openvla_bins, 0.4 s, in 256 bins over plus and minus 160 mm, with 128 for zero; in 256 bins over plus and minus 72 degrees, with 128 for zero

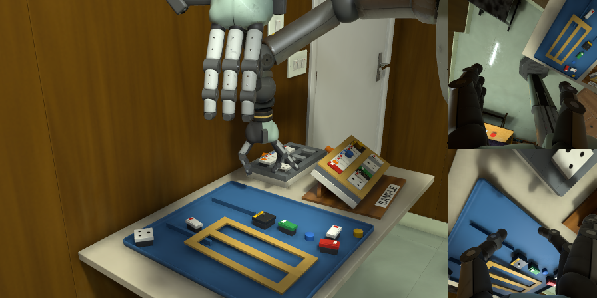R 108 56 1282, 3 93 36, 99 -7 8, 53, tips 0 -36 145, 23 100 132, 0 35 146, -23 96 135. L 26 -75 596, 2 94 35, 28 -34 90, 126, tips 0 76 145, 23 -74 147, 0 -74 147, -23 -74 147. Base. Camera 598, -2 -94 -35

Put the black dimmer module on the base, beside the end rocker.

121 158 58 128 85 111 109 128 128 128 128 128 128 128 128 128 128 128 128 128 128 128 128 128 128 255 128 128 128 128 128 128 128 128 128 128 128 128 128 128 128
